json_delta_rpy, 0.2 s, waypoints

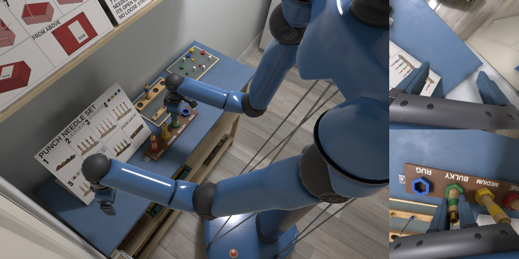R 411 -324 86, 1 0 -100, 22 98 0, 21. L 590 112 216, 0 0 -100, 0 100 0, 94. Base. Camera 342 443 1143, -2 -55 -84, -100 -1 3

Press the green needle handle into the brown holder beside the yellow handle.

{"right": {"position": {"x": -0.7, "y": -0.2, "z": 4.7}, "rotation": {"roll": -0.1, "pitch": 0.5, "yaw": 0.0}, "grip": 0.46}, "left": {"position": {"x": -0.6, "y": 0.3, "z": 0.0}}, "base": {"forward": -0.1, "left": 0.0, "turn_left": 0.0}}
